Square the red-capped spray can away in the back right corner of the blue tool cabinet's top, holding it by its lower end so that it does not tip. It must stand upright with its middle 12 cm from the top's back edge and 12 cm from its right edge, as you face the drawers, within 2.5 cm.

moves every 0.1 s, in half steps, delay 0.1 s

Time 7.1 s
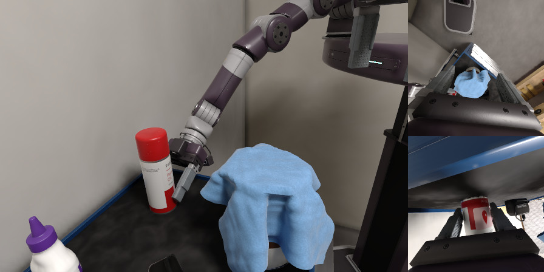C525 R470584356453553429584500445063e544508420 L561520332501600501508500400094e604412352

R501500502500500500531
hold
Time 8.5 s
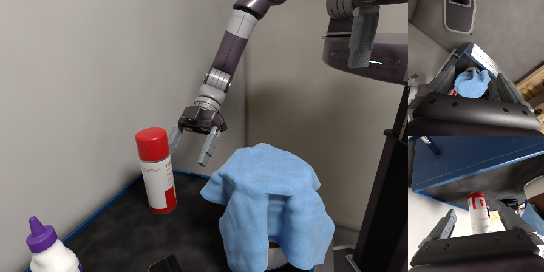C525 R482572374457564436583500445094e545480426 L561520332501600501508500400094e604412352

hold
R502498503
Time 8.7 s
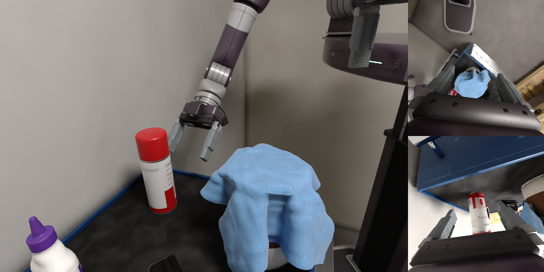C525 R483570375459567437584500445094e545476427 L561520332501600501508500400094e604412352

hold
hold
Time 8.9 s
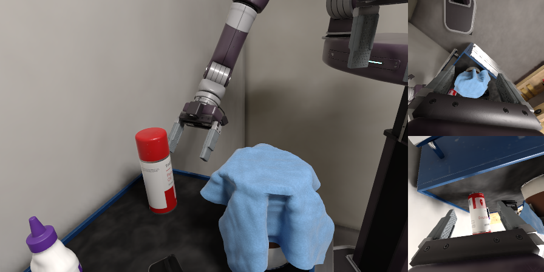C525 R483571375459567437584500446094e545476427 L560520332501600501508500400094e604412352

hold
hold
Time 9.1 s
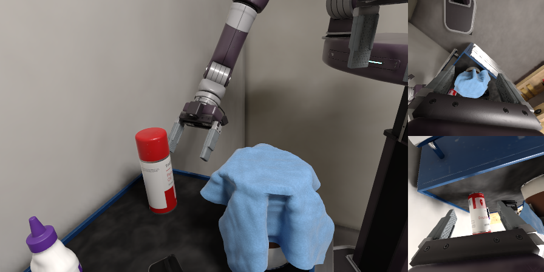C525 R483570375459567437584500446094e545476427 L561520332501600501508500400094e604412352

hold
hold
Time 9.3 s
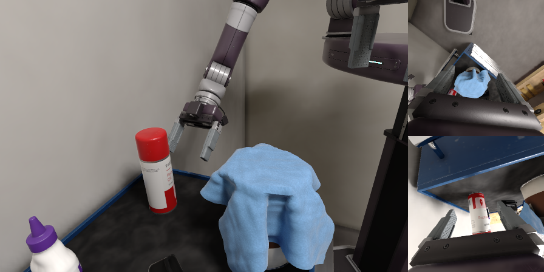C525 R483570375459567437584500446094e545476427 L561520332501600501508500400094e604412352

hold
hold
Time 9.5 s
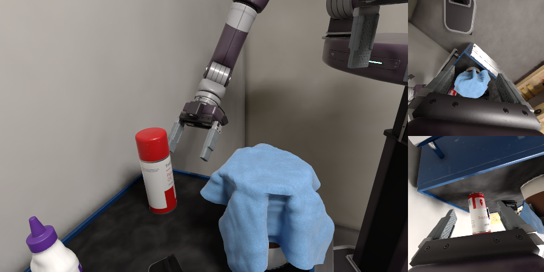C525 R483570375459567437584500446094e545476427 L561520332501600501508500400094e604412352

done
